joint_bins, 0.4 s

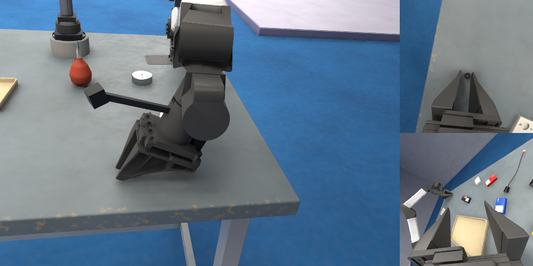R joints -63 -1 145 67 17 100, 295 -376 131, 79 56 -25, 30 -70 -65, 75. L joints 11 58 50 68 65 99, 546 96 14, -2 -42 -91, -100 5 0, 23. Camera 965 72 361, -79 27 -55, 26 96 10

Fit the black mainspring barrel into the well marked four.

128 128 128 128 128 128 255 128 128 127 130 127 128 78
